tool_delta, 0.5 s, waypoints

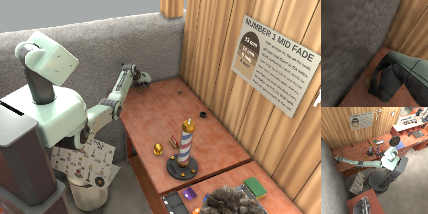R -86 1041 1467, -16 95 26, 85 0 53, 2, tips 22 39 128, 24 68 131, 8 53 81, -13 50 72. Base. Camera 1836, 3 64 77, 100 -5 0

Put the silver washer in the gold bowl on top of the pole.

R539501380500500500498t500502499i500496499m500500499r500500500 B500500500
